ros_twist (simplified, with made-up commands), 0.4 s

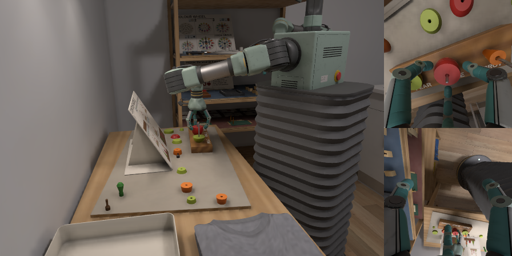R 350 -262 1137, 0 0 -100, -64 77 0, 142, tips 0 -81 147, 70 40 147, -70 40 147. L 464 234 896, 0 0 -100, 90 -44 0, 66, tips 0 41 146, 35 -21 146, -35 -20 146. Base. Camera -560 1070 1306, 75 -59 -30, -62 -78 -3

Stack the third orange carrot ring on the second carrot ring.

right_twist: {linear: {x: 0.001, y: 0.000, z: 0.002}, angular: {x: 0.00, y: 0.00, z: 0.00}}
right_gripper: {position: 0.111}
right_thumb: {thumb_x: 0.000, thumb_y: 0.024, thumb_z: 0.001}
right_index: {index_x: -0.030, index_y: -0.016, index_z: 0.001}
right_middle: {middle_x: 0.030, middle_y: -0.016, middle_z: 0.001}
left_twist: {linear: {x: -0.003, y: 0.001, z: 0.129}, angular: {x: 0.00, y: 0.00, z: 0.11}}
left_gripper: {position: 0.066}
left_thumb: {thumb_x: 0.000, thumb_y: 0.000, thumb_z: 0.000}
left_index: {index_x: 0.000, index_y: 0.000, index_z: 0.000}
left_middle: {middle_x: 0.000, middle_y: 0.000, middle_z: 0.000}
cmd_vel: {linear: {x: 0.000, y: 0.000}, angular: {z: 0.000}}
